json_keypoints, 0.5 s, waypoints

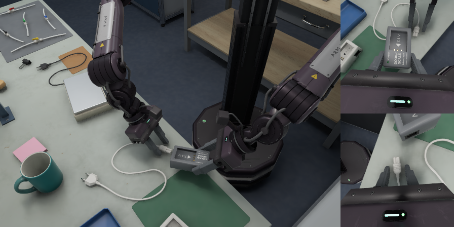R 491 -352 16, 19 44 -88, 92 -39 0, 36. L 566 -236 64, 3 -73 -68, -97 16 -21, 60. Camera 929 -256 679, -65 -9 -76, -7 100 -6
{"right": {"points": [468.7, -405.2, 121.3, 465.5, -340.9, 16.2, 516.8, -362.9, 16.1]}, "left": {"points": [562.8, -148.4, 145.9, 527.4, -229.7, 55.7, 604.4, -242.4, 72.2]}}

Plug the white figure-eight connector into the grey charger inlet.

{"right": {"points": [468.8, -405.0, 121.4, 482.0, -347.8, 16.3, 500.4, -355.6, 16.2]}, "left": {"points": [562.7, -148.4, 146.2, 532.1, -230.5, 57.1, 599.5, -241.6, 71.6]}}
